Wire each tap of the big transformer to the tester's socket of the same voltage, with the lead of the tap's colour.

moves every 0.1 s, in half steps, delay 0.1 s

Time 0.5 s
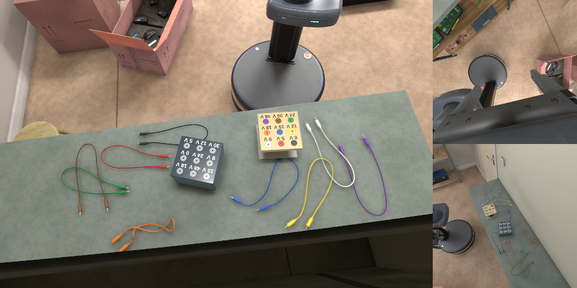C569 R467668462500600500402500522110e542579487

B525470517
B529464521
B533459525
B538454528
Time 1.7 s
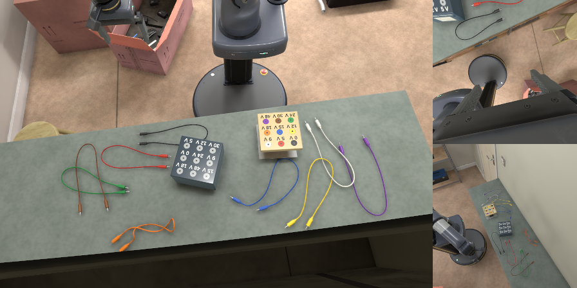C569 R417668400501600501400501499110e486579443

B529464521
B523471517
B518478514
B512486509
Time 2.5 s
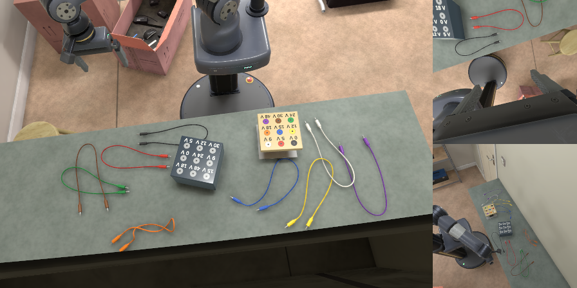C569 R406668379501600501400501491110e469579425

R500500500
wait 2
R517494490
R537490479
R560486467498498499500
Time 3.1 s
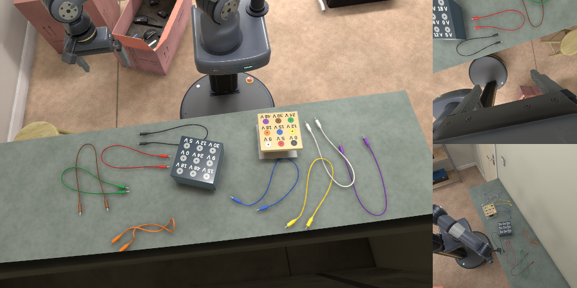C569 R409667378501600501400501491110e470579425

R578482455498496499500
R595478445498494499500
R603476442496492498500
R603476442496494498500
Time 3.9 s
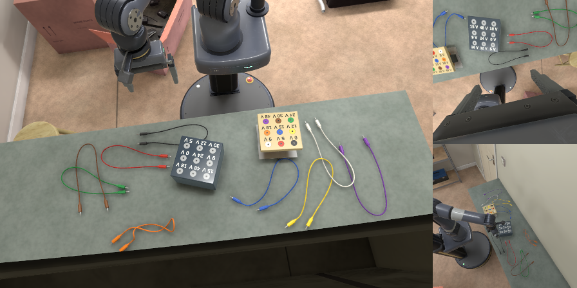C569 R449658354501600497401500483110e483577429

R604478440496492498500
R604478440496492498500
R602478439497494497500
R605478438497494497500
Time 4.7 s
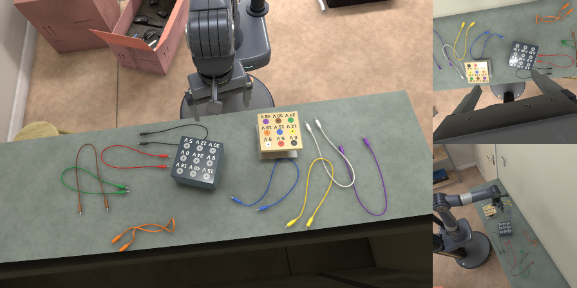C569 R494649328502600493404500473110e488579416

R580482454
R557488468499498497500
R536494481
R517496492
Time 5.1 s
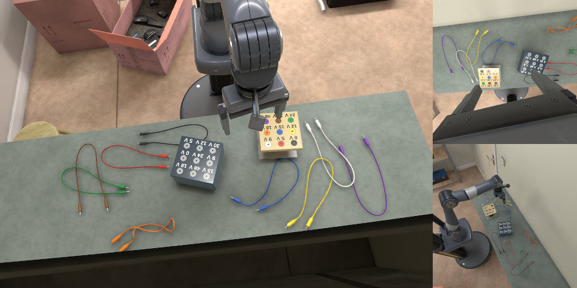C569 R510645319502600492404500470110e493582406

R503498497
hold
hold
hold
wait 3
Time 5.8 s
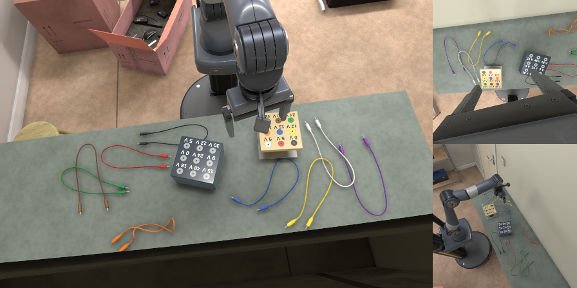C569 R511645318503600492404500470110e494583405

hold
R498498504
hold
R497498503
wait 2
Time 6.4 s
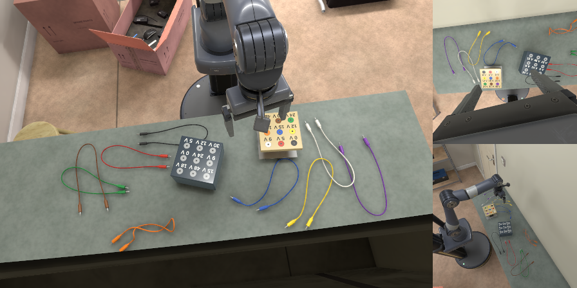C569 R511645318503600492405500470110e493583405

R497518497500500500460
R496538490501496503460
R493564480509490508460
R490584472516482513460
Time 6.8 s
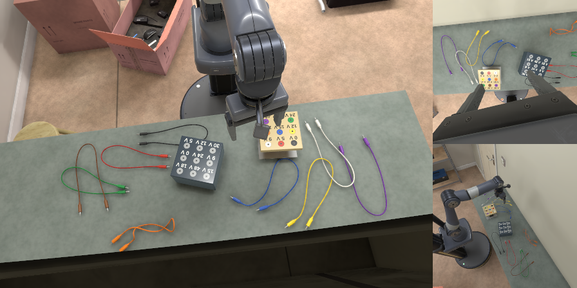C569 R510651316501600493405499468091e494584403

R490600467521476518460
R487606469523472518460
R487608469524472521460
R486608466524470521466
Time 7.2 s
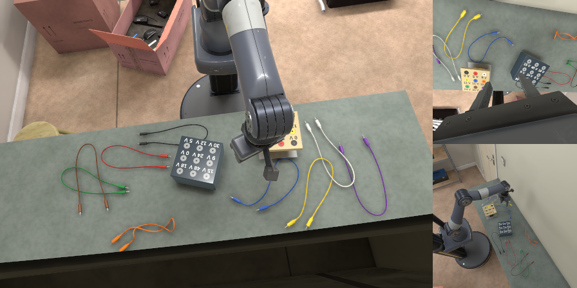C569 R508673309488599509413494450055e498593386

R488606467524470521500
R487608469524472521500
R488610467524472521500
R488606467524472521500
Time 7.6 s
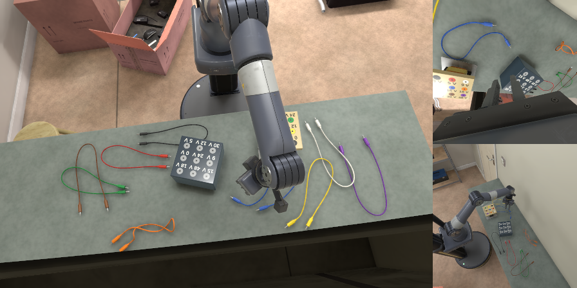C569 R505697301469592523428493431026e504613367

R487604469524472521500
R489604469523472518500
R489598474519474517500
R492586479516480513500
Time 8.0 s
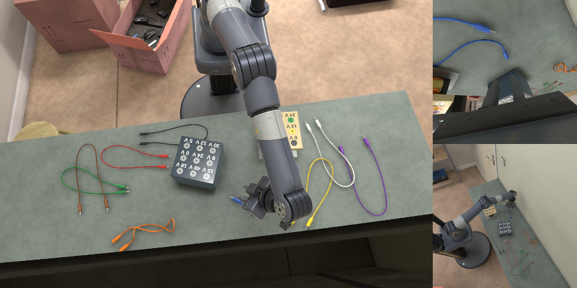C569 R503720293450581530445497417026e510642354

R494562489509488508500
R496542498
R497516501
R500506500
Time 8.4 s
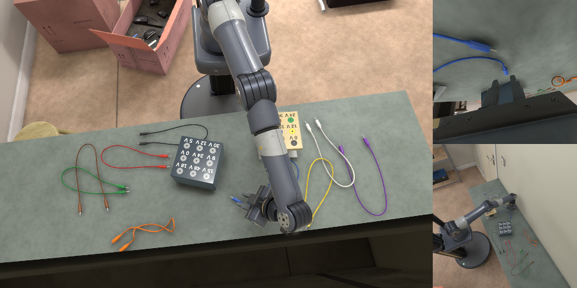C569 R502733291444576532451500413026e512663350

hold
R499498502
hold
hold
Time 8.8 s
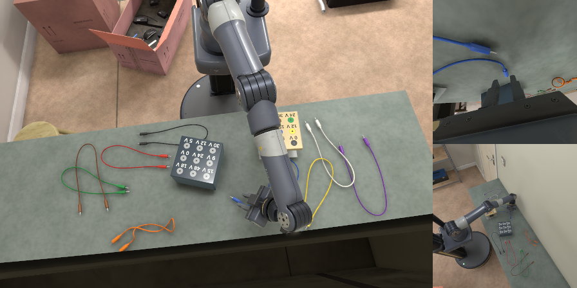C569 R503733291444577531451500413026e513664350

hold
R490508502498500495500
R482516506494502489500
R480524507491504485500
R480528507492504483500
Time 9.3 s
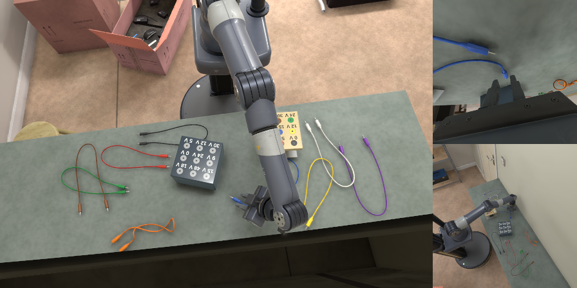C569 R501735291447579530451500413026e511659350

R487526505494502489500
R494520504
R497514503
R497514501
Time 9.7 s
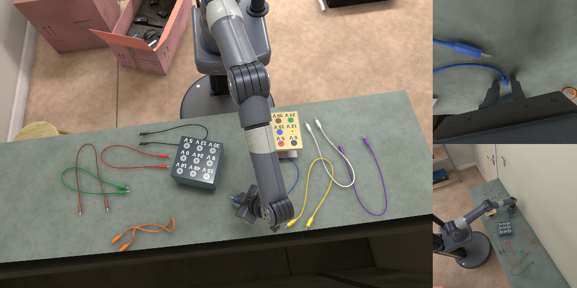C569 R498741292454584527449500414026e508654350

hold
hold
hold
R497508501
R499504502499500497500
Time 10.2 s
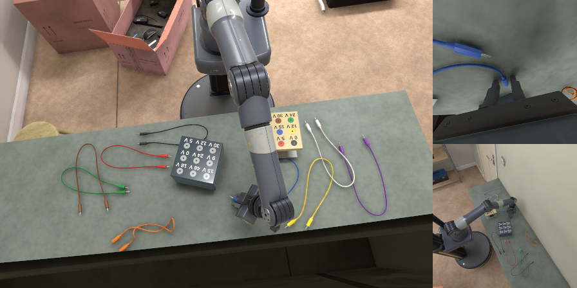C569 R498741292453584527449500414026e508655350

R499502502
R499502502501500498474
hold
hold
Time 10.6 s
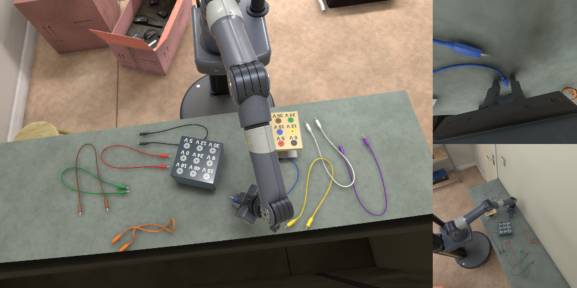C569 R498741292454585527449500414021e507654350

hold
R500502504500500500500
hold
hold
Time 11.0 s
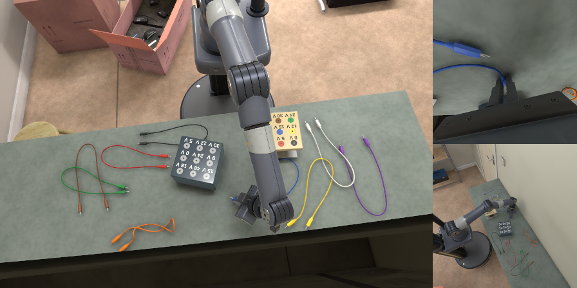C569 R498741292454585527449500414010e507654350

R498484504499500497500
R498464504497500492500
R495448502486498481500
R494446504478494469500
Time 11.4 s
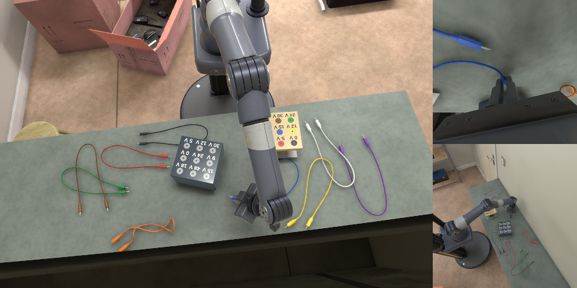C569 R498736292458587525450500414010e507649351

R491444507474494463500
R491450507473494460500
R491452507470494459500
R489452506470494459500
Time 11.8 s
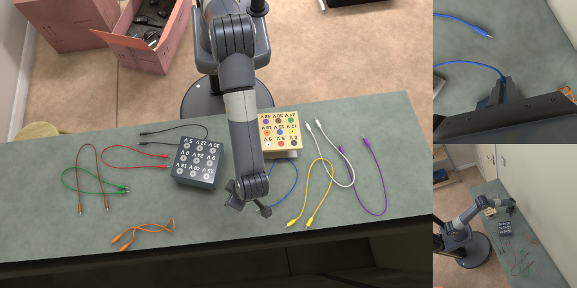C569 R496725294484599504453496412010e498623359

R485454509472494460500
R482454512472494458500
R476454516470494457500
R468452519470494459500
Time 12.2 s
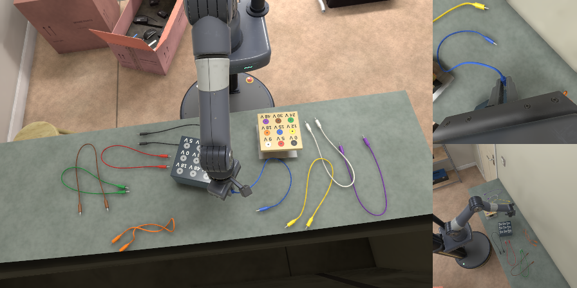C569 R493715296516597482455491411010e487607370

R455450529473494460500
R442444540474494459500
R438438543480496455500
R446442540492498453500
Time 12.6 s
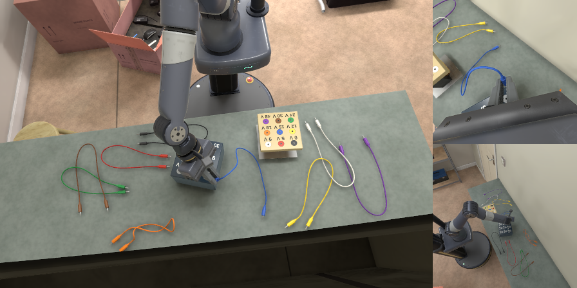C569 R482704303545582465454487412010e474598381

R459478530497498455500
R476520520499498462500
R489540511499500476500
R498536504500500489500
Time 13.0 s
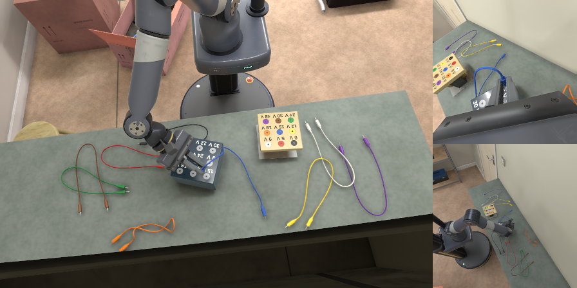C569 R475702308568564463453499412010e461601382

R501520503
R501506503
R501500503500500500500
hold
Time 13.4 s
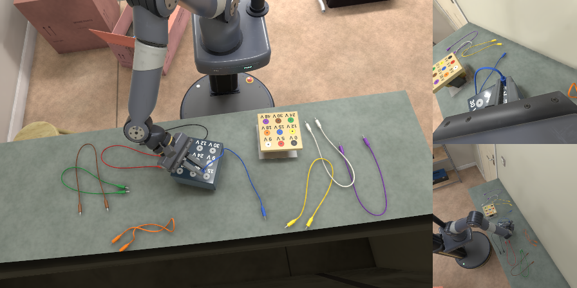C569 R475706308569562463453500412010e458605379

hold
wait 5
R504508502496500494500
R504518500495502487500
R503524499495502487500
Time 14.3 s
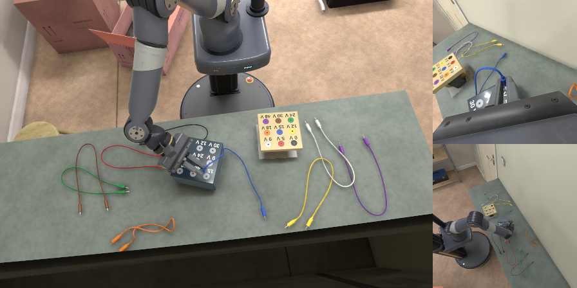C569 R475706308570560462453500412010e457606378

R502524501496502490500
R504518502497500492500
R502512501
R501512503
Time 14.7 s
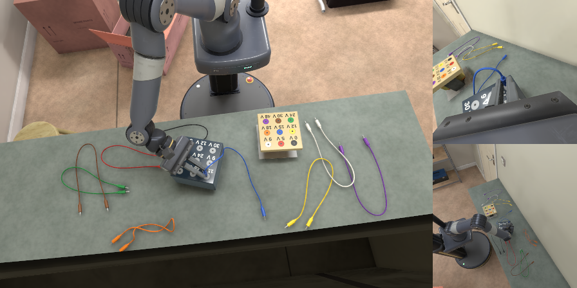C569 R476711308575553460452501412010e454612374

R500510504
R500508504
hold
hold
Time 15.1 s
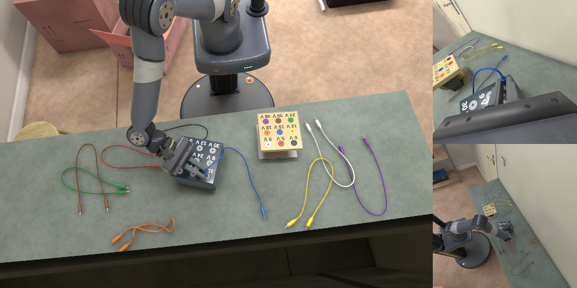C569 R476713308575552459452501412010e453613373

hold
hold
R501508503
R501516503
R501518503
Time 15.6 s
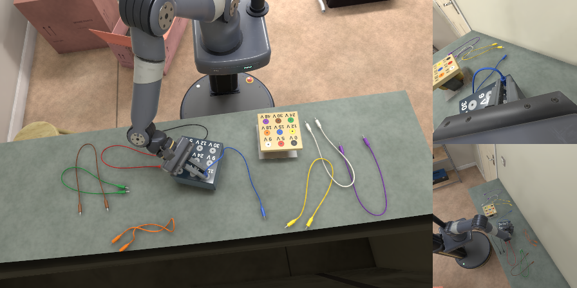C569 R476713308575552459452501412010e453613373

R501522503
hold
hold
hold
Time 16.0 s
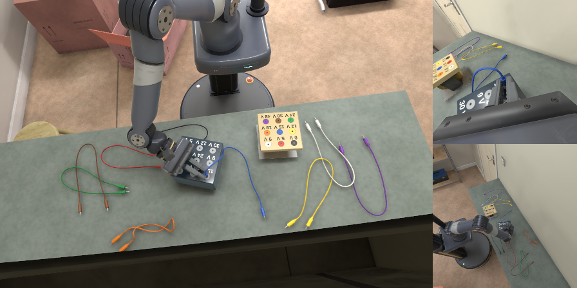C569 R476715308576551459452501412010e452615372

R503506503
R503498503
hold
R501496503
